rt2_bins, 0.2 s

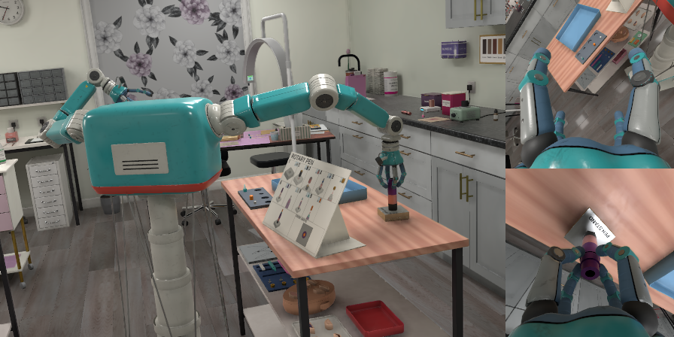R 200 -797 123, 1 0 -100, 95 30 1, 28, tips 0 -19 123, 21 0 123, 0 22 124, -21 0 124. L 388 222 434, 9 -76 -64, -96 -23 14, 126, tips 0 73 123, 73 0 123, 0 -73 123, -73 0 123. Base. Camera -1762 -783 658, 95 24 -22, 22 -97 -9

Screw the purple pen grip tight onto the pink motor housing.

0 128 128 128 128 128 137 211 128 129 127 124 128 127 128 125 127 127 128 127 128 128 128 128 128 128 0 128 128 128 128 128 128 128 128 128 128 128 128 128 128 128
